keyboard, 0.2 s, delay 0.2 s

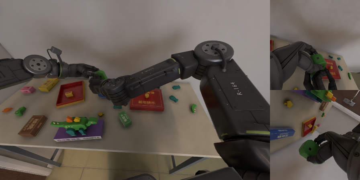R -159 306 365, -11 28 95, -95 25 -18, 43, tips 13 10 105, 20 66 105, 5 66 105, -8 30 82, -16 32 73. L -179 271 389, 91 42 -2, 11 -29 -95, 34, tips 13 -15 104, 20 -62 105, 5 -61 105, -9 -36 47, -18 -35 43. Base. Camera 498, 0 70 72, 100 0 0

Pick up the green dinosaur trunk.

R> x15 L> z5 thumb 0 3 0 index 0 -2 0 middle 0 -3 0
